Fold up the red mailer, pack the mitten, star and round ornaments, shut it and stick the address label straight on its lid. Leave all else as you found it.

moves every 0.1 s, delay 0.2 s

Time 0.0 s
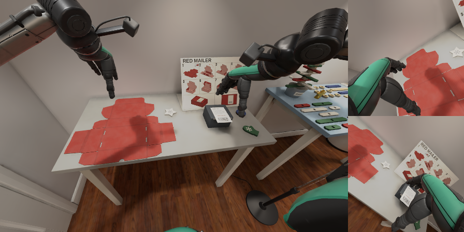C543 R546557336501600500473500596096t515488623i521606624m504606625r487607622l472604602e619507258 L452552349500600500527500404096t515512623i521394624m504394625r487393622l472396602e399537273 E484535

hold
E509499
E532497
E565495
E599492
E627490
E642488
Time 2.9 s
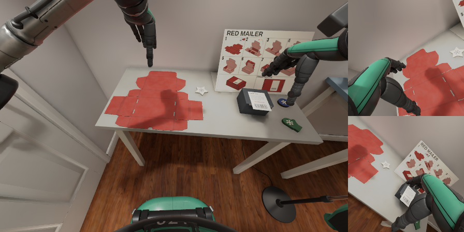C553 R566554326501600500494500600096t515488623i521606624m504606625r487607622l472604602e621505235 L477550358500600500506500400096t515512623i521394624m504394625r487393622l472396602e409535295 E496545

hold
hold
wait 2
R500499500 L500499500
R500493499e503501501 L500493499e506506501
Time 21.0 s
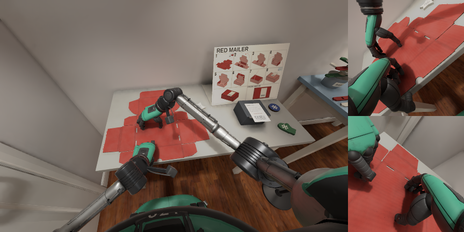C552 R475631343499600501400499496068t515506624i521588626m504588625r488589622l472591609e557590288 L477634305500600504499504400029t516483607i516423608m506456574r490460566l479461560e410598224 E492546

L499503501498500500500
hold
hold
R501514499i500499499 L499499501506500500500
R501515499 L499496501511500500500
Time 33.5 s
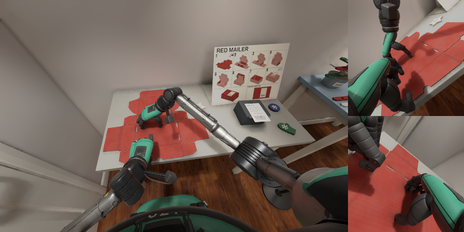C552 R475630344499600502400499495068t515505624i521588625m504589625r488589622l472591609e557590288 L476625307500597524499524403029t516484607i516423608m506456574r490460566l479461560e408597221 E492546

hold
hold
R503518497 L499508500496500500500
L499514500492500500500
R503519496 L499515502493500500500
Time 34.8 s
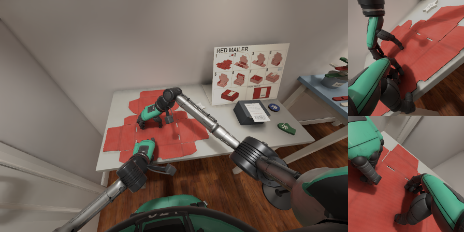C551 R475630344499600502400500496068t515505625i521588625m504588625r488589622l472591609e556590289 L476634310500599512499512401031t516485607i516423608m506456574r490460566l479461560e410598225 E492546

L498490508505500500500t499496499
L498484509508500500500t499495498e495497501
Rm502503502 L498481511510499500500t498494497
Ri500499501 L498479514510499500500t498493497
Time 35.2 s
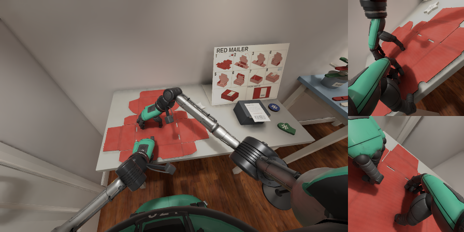C551 R475631344499600502400499496068t515505624i521588625m504589625r488589622l472591609e556590289 L476632310500599514499514401033t517487608i516423608m506456574r490460566l479461560e410598225 E492546

Rm502502502 L497479518511500500500t498492496
Ri500499500 L496481521512500500500t498492496
L495484523512500500500
L495490523510499500500t499494497
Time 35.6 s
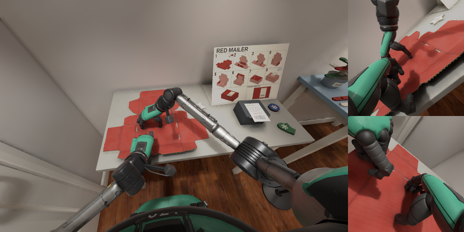C551 R475631344499600502400499496068t515505624i521588626m504589625r488589622l472591609e557590289 L476624313500596527499527404031t516486608i516423608m506456574r490460566l479461560e408597225 E492546

L496494518507500500500t499497498
L500499499500500500500t499499499
L503504479494500500500t499501500
Rt505506501 L504511470489500500500t500502500e499498489
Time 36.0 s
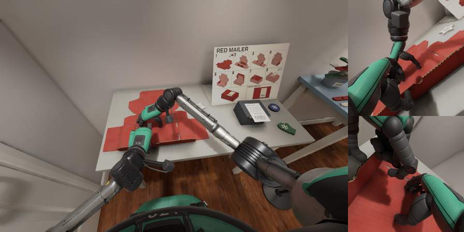C552 R475630344499600502400499496068t516505624i521587625m505588625r488589622l472591609e556590288 L475619320500592539499539408024t516479605i516423608m506456574r490460566l479461560e408597225 E492546

L503517472487500500500t500503501e499499492
Rm500502501 L502522483489500500500t501503501e500500496
Rt504506501i500501500 L501524493492500500500t501503501
L500516500
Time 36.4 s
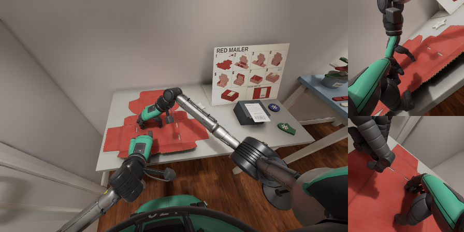C551 R475631344499600502400499496068t516505624i521588625m505588625r488589622l472591609e556590289 L476623310500596528499528404026t515480605i516423608m506456574r490460566l479461560e407597222 E492546

hold
hold
Rt504506500
R503517497t504504500i500503500m500504501r500502500l500501500 L499502502
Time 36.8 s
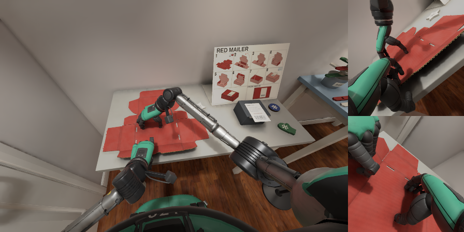C552 R475630344500600502400500496068t515505625i521588625m504589625r488589622l472591609e556590289 L476629307500598521499521402028t516483607i516423608m506456574r490460566l479461560e408597221 E492546

R502505501t504503500i500504500 L499508503
R500493507497499499500m500504502l500501500e499491510 L499513506
R497487521492500499500e489478524 L499510510501500500500
R495486534488500499500t498497500i500499500m500501500e473467532 L498503513502500500500
R495493534487500499500t496496500m500498499 L498500512
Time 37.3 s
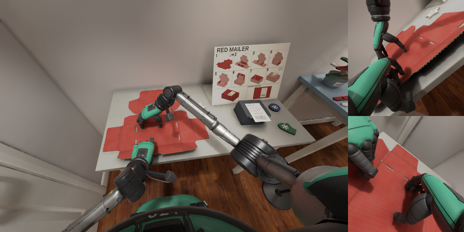C552 R475629345500600499400500495069t519508625i521591625m504593627r488591622l472592608e557589289 L476632308500598521499521402028t516483607i516423608m506456574r490460566l479461560e408597220 E492546

R496500528490500499500t496496500 L498499510502500500500
R497505524492500499500m500498499 L499500508
R498508519494500500500 L499498507502500500500
R499516511497500500500 L499492505503500499500
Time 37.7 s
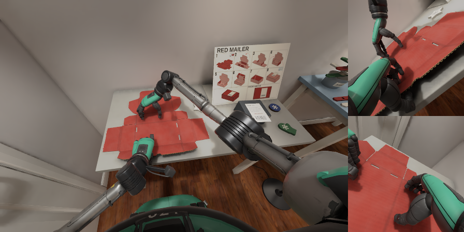C552 R473627357501598482400500495071t515504625i521590625m504591626r488591622l472592608e545576301 L476632313500597523499523403028t516483607i516423608m506456574r490460566l479461560e409597223 E492546

R501520504 L499484504504500499500
R501514501500501499500 L500475506504500500500
L499468512501500501500
Rm498502501r498502501 L497460520496499500500e506504529
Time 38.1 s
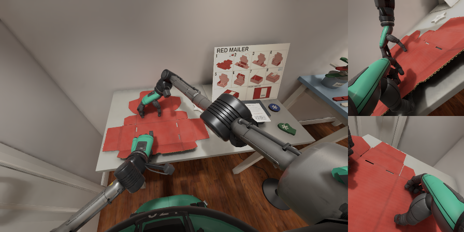C552 R472630362499598478400498494071t515504625i521590625m505589624r489589621l472592608e532564305 L475628315501596528499528404029t516483607i516423608m506456574r490460566l479461560e409597224 E492546

Rr498503501 L495455527492499500500
Rm497503502 L494455533489500500500
Rt500500499r497504500 L494459538488501500500t499500500
Rt499500499 L494464544488500500500
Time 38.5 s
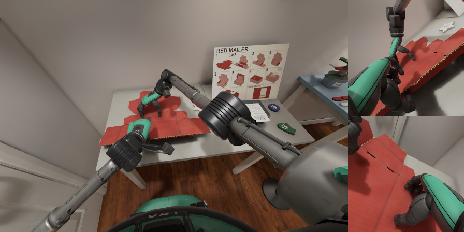C551 R472630362499598478400498495071t516503625i521590625m505589624r489589622l472592608e531563306 L474611323500598522500522402029t517484607i516423608m506456574r490460566l479461560e411599234 E492546

Rm497504502 L493469547490500501500
Rm496504502 L493476545492500500500
L495487530
Rm496505502 L499502501500500500500
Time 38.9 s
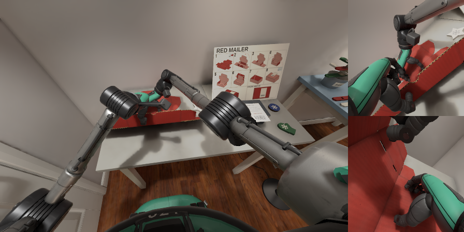C551 R471630362499598478400497495072t516503624i521590625m505589624r487592621l472592608e531563306 L472597339500600507499507400030t516484607i516423608m506456574r490460566l479461560e420597257 E492546

Rt499501501 L502514476504500500500
Rt499501501m496505503r500501501 L504522463506500500500t500499499
Rm496505503 L505528462508500500500
Rr500500501 L505532465509500500500e478507450
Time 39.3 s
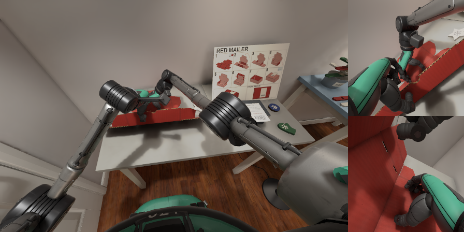C551 R471630362498598478400497494071t515503624i521590625m505589625r487592621l472592608e531563306 L472598337500600508499508400030t516484607i516423608m506456574r490460566l479461560e421596259 E492546

Rm495506502 L504530472509500499500
L502518485
hold
Rm495507502r501500500
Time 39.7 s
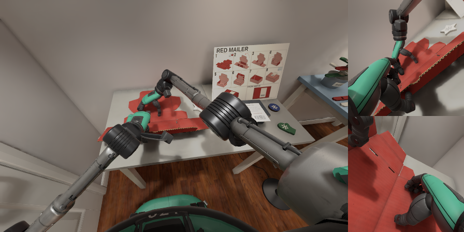C551 R472630362498598479400496494071t515504625i521590625m504589625r487591622l472592608e531563306 L474609324500598521500521402029t516483607i516423608m506456574r490460566l479461560e413599240 E492546

hold
Rm495507502
Rt500499500m496507502
Rm496508502r500499499 L499501503
hold
